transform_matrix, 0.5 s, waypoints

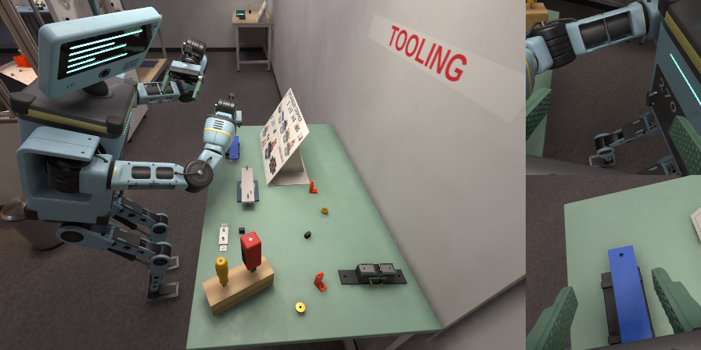R 538 165 998, 11 66 -74, 99 -15 1, 70. L 349 57 1215, -40 -76 -52, -91 40 11, 110. Base. Camera 435 -867 1590, 19 73 -66, 97 -24 1
right matrix: 0.107 0.989 0.106 0.538 0.735 -0.150 0.661 0.165 0.669 0.008 -0.743 0.998; gripper: 0.070
left matrix: -0.122 -0.910 -0.396 0.349 -0.517 0.399 -0.757 0.057 0.847 0.112 -0.520 1.215; gripper: 0.110
base: 0.000 0.000 0.000

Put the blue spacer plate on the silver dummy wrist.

right matrix: 0.123 0.985 0.117 0.546 0.734 -0.170 0.657 0.165 0.668 0.005 -0.745 0.884
left matrix: -0.122 -0.910 -0.396 0.349 -0.517 0.399 -0.757 0.058 0.847 0.112 -0.519 1.215
